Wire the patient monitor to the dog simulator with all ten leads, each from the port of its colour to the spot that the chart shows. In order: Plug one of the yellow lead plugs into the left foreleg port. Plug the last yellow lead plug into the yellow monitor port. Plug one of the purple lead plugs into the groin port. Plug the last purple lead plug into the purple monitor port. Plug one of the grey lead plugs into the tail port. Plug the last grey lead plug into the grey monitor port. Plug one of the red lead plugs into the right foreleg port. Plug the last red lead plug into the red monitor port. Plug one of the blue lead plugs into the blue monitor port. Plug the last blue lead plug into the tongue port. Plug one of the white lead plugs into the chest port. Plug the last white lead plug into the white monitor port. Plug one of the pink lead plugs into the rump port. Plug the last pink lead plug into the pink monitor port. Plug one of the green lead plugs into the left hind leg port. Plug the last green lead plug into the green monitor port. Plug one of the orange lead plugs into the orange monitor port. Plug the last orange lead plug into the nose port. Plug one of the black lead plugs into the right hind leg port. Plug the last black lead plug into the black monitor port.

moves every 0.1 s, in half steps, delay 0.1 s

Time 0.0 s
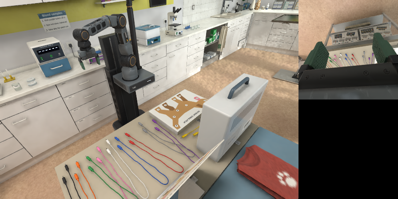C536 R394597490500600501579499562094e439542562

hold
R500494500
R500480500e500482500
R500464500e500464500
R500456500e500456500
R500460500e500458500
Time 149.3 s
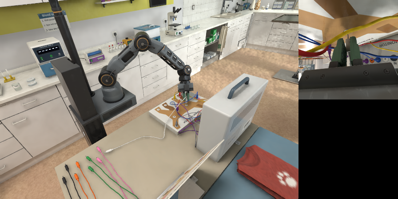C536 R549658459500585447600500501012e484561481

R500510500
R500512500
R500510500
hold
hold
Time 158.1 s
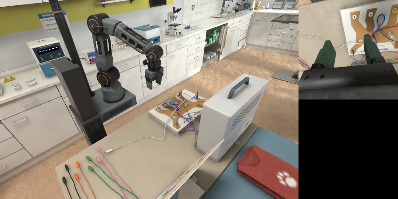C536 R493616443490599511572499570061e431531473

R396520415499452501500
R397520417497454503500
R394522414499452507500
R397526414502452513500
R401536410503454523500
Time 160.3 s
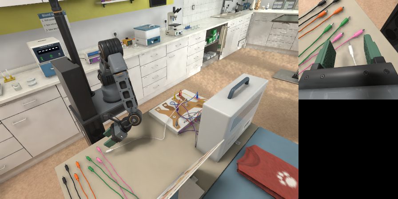C536 R430653379418553478474500596061e450553429

hold
hold
hold
R499510499500496500463
R499522499500490500500
R497538497500486500500
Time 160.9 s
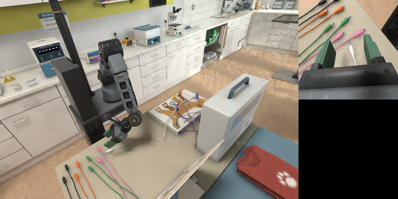C536 R430654378419553477472500596061e450554428

R499548496500482500500
R497548497500484500500
R499540499500490500500
R499536499500494500500
R500532497500496500500
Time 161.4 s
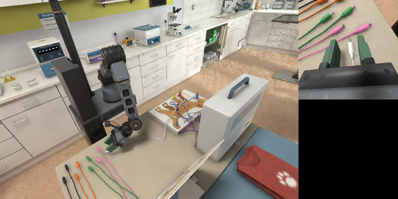C536 R429666378422553466460500592034e453560423

R500524500
R500514500499500499477
R500508500
R500504500
hold
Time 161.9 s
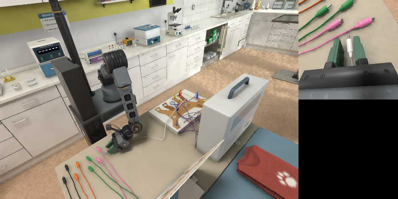C536 R429671378423553465459500591022e454564420

hold
hold
hold
hold
R500480497
R500454497
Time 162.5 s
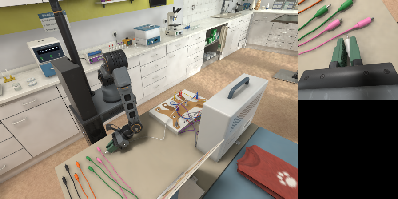C536 R429671378423553465459500591011e454564420

R501430501500500500500
R507416504501496501500
R533414509501488501500
R561422517500478500500
R594440527499466501500
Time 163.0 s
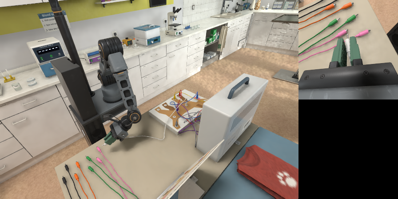C536 R432652378425553462455500589011e450551432

R616458535499456501500
R626466536500452500500
R631466538500452500500
R629468539500452500500
R631468538501452499500
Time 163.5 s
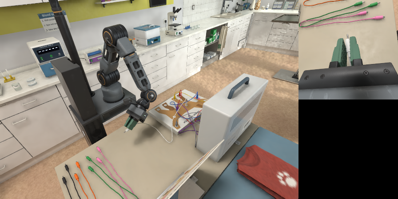C536 R463639387445553435424500565011e454543450

R629468536501452499500
R629470539500452500500
R634476540500450500500
R635482542500450500500
R636488543500448500500
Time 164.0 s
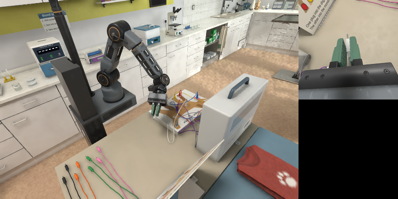C536 R498631398479553418403500525011e458541461

R636494543500448500500
R636498543501450499500
R635500545501450499500
R634500546499450499500
R638500547499448499500
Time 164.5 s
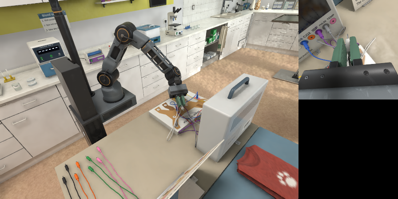C536 R535629410518553417402499478011e466544466

R638504547501448499500
R628514543501452499500
R602546527500462500500
R571578505500476500500
R545582485
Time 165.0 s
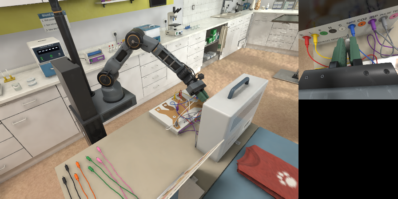C536 R569633421551553432420499440011e478554467

R529570476
R521542473
R518516476
R510502487
hold
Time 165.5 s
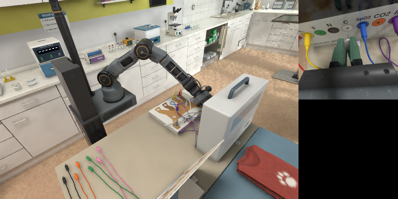C536 R577648417554553435423500436011e487567463

hold
R501502493
R503502489
R505502489
R506500491
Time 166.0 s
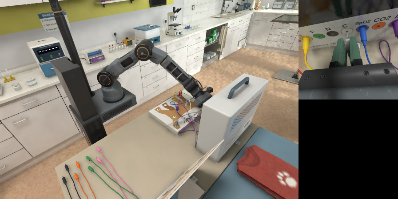C536 R579648414554553435423500436011e488567462

R507500493
R508500491
R507500493
hold
hold
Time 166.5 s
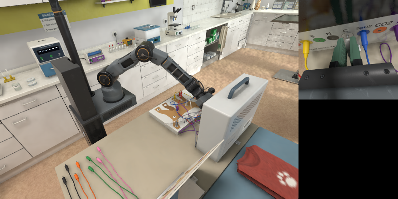C536 R580648413554553435423500436011e488569461

R507500490
R514500483
R514500483
R514500483
hold
hold
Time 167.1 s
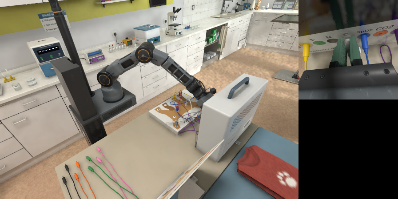C536 R582648411554554435423500436011e489571460

R503500497
R499500501
R497500503
R497500500499500499500
R497500500
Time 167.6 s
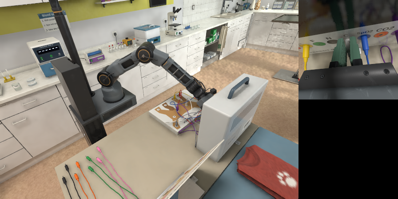C536 R582648411554553435423500436011e489570460

hold
R499500501500500500511
R500500500
R501500499500500500515
R500500497
hold
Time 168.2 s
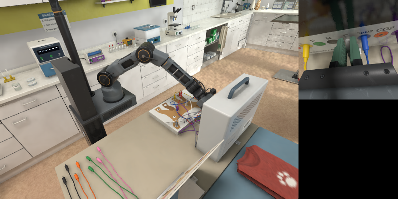C536 R582648411555553435423500436015e489570460

hold
R499496501
R493482507
R488462516
R478432526
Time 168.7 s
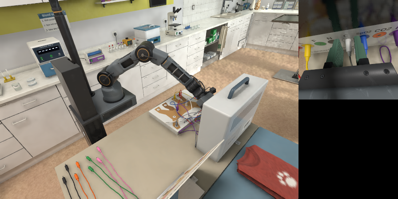C536 R581647411555553435423500436026e488569460

R465414527500506500534
R434428511500524500500
R401454490501544501500
R384482473501558501500
R376498466501566501500
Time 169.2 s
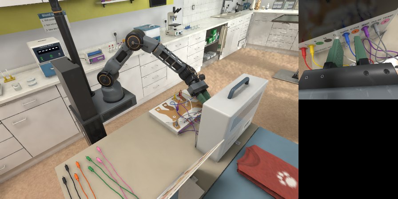C536 R563628414539553425411501455026e477553465

R372504465500568503500
R369504465499570501500
R367504465500570500500
R368504467500570500500
R369506468501570501500
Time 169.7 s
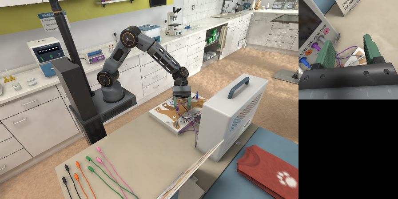C536 R528629404487553416401501516060e471549464

R369506471501570501500
R368510472501570501500
R372512474499568501500
R372518474499568501500
R374520475501568501500
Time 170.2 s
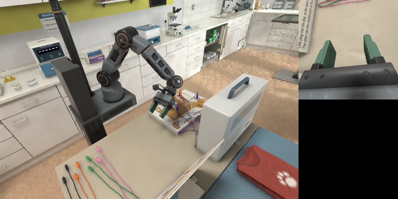C536 R493631397440553441430501572060e467548456

R375522476501570501500
R375524476500570500500
R378524476500568500500
R378522479501568501500
R381522479500568500500
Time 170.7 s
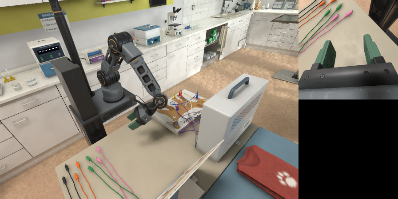C536 R459637390416553489487500599060e460550441

R382522478500568500500
R385522478500566500500
R387524476500566500500
R388530478500566500500
R398540479500560500500
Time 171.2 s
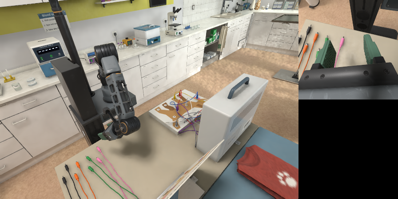C536 R427644384427553542550500587060e445557423

R432546487500540500500
R467544493500518503500
R491528497499504501500
hold
hold
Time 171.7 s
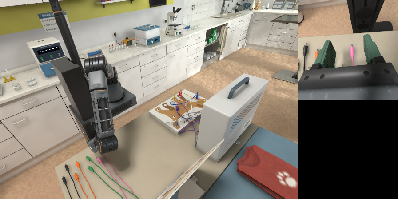C536 R414653382440553559570500571060e434567412

hold
hold
hold
R500510500500502500463
R500522500500504500500
R500538500500506500500
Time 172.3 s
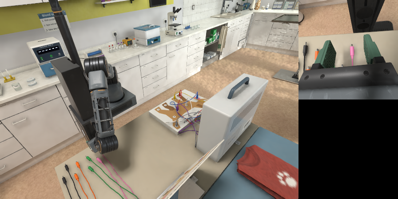C536 R414654382440553559570500571060e434567411

R500548500500508500500
R500548500500508500500
R499540499500506500500
R499536501
R500532500
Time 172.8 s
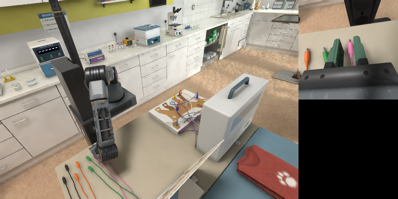C536 R414665382444553563575500566023e434576406

R500524500
R500516500500500500477
R500508500
hold
hold
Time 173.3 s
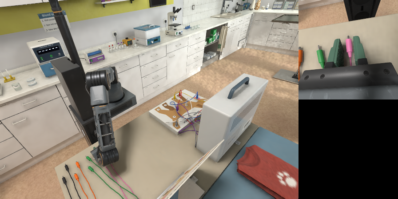C536 R414671382444553564575500566020e434580405

hold
hold
hold
hold
R497482500
R497458500
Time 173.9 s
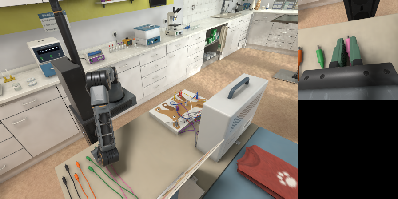C536 R415671382444553564575500566012e434580405

R500434500
R506420503497500497500
R527418512489494489500
R551428522478488479500
R577452533468482467500
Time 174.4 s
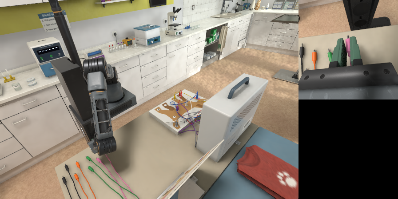C536 R417653383445558560574500568012e434565413

R594476538461478457500
R601486540461478454500
R608484541462476450500
R608482544464476448500
R612482545468476447500
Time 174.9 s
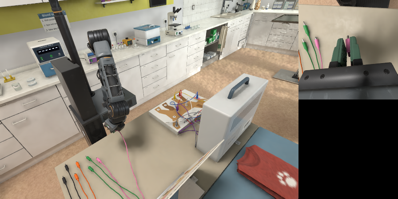C536 R442645393466591524558500581012e437542439

R620478549471474447500
R627476553475472448500
R630474556481470451500
R627474556485470455500
R627472559490470459500
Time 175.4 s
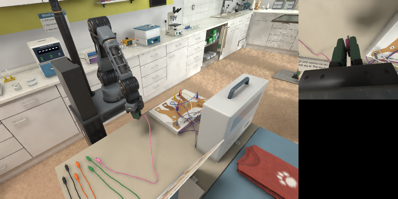C536 R474639407510599496536500593012e434533461

R624472559491472463500
R625472560494470466500
R624476562497470469500
R615498556500472472500
R598526548501476476500
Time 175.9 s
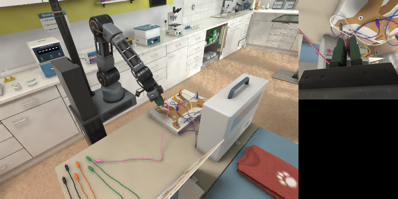C536 R508632423542590495509501600012e436533466

R560564527501486484500
R524594510
R506592500
R499578499
R499554499
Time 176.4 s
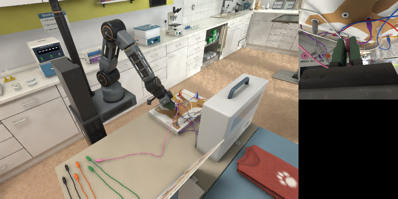C536 R522649430553585501498500600012e452539457

R500532500
R500514500
R500504500
hold
hold
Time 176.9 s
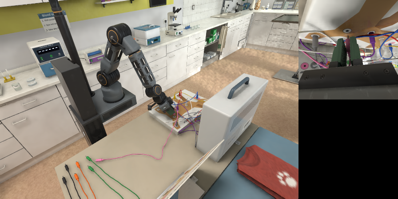C536 R522657430553585501498500600012e458543454

R500508500
R501514499
R501512499
R500510500
R500510500
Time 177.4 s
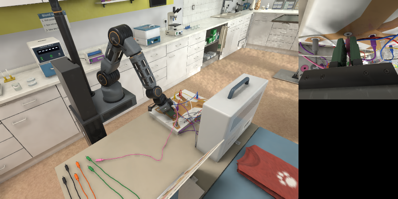C536 R522660430553585501498500600012e459544453

R501512501
R500510500
hold
hold
R500512500
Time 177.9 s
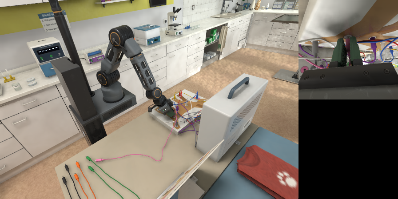C536 R522661430553585501498500600012e461545452

R500516500
R500520500
R500524500
R500520500
R500516500
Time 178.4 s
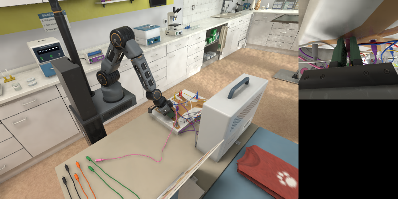C536 R522663430555584501498500600012e462546451

R500508500
R500500500
R500498500
hold
hold
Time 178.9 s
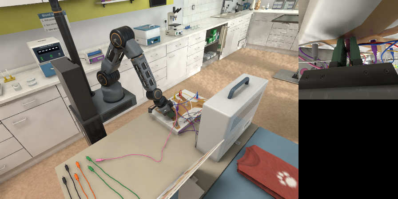C536 R522663430553585501498500600012e462546451

R500500500500500500511
R500502500500500500515
hold
hold
hold
hold
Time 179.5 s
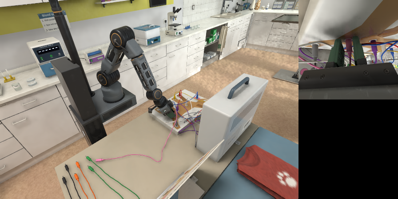C536 R522663430553585501498500600026e462546451

hold
R497494500
R492464500
R486430500
R479406502
R476396499500500500534
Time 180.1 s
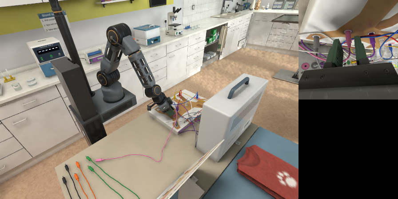C536 R521655430553585501498500600027e456541455

R469396495500500503500
R459406488500498508500
R432446464499498527500
R402486438499498544500
R386512422498498554500
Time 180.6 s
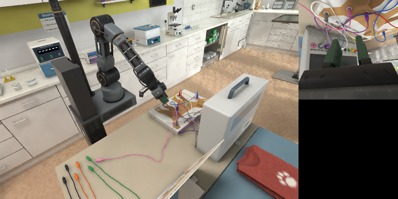C536 R509631426545589501497500600036e436533467

R383522420498496557500
R381524421497496558500
R381526421497496558500
R381526421495496557500
R381524421495496557500
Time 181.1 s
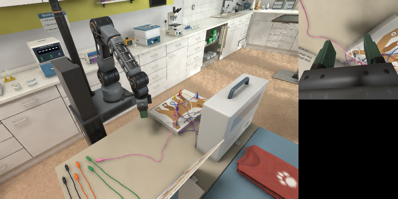C536 R477636405496600500493500600061e437534458

R381522421494496558500
R381522421494496558500
R381522421494496558500
R384520421492496557500
R387520421494496555500
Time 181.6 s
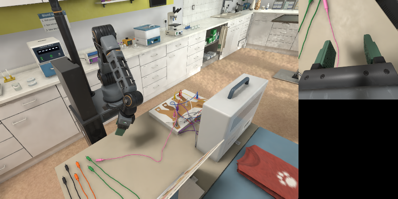C536 R445642383447584495489500599061e442542441

R387524424492496554500
R411542439494498544500
R443556461496498530500
R471544481497498517500
R490518493
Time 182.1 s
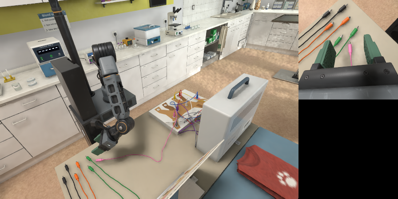C536 R420651366418556489487500599061e443557422

hold
hold
hold
hold
R500510500500502500463
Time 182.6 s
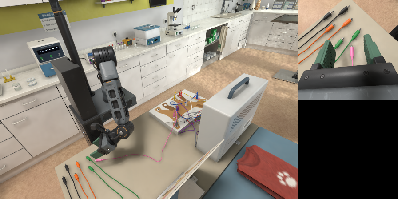C536 R419653365416553488487500599061e443559420

R500522500
R501538499500504500500
R503550497500508500500
R503548497
R501540499500504500500
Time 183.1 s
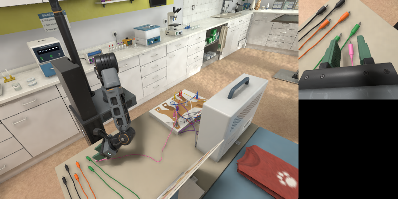C536 R419662365416553492491500600033e445565415

R500536500
R500532500
R501524499
R500514500500500500477
R500508500
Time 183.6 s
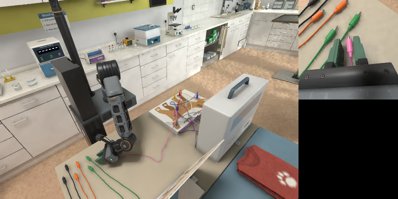C536 R419670365415553493492500600024e446572411

hold
hold
R500504500
hold
hold
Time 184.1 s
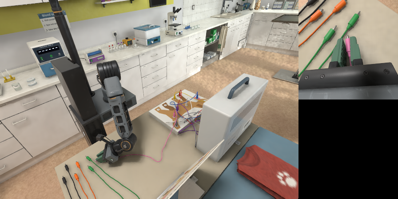C536 R419671365415553494493500600011e446573411

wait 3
R499486499
R499466499
R500438500
R504420501500498500500
R524412507500488500500
